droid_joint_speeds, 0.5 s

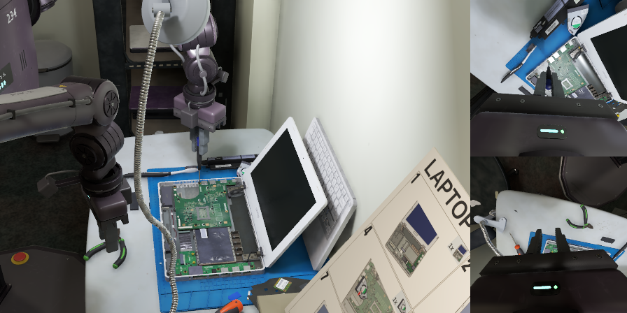R joints 115 43 -120 128 -69 7 -48, 365 -161 150, 0 0 -100, -64 77 0, 26. L joints 112 43 -127 112 -64 7 -139, 439 197 117, 1 0 -100, 91 -42 1, 11. Torso joints 559. Base. Camera 718 -893 916, -14 79 -59, 98 21 4

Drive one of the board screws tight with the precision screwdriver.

[0.00, 0.00, 0.00, 0.00, 0.00, 0.00, 0.00, 0.76, 0.03, 0.01, 0.02, 0.01, -0.03, 0.03, 0.00, 1.00, 0.000, 0.000, 0.000, 0.000]
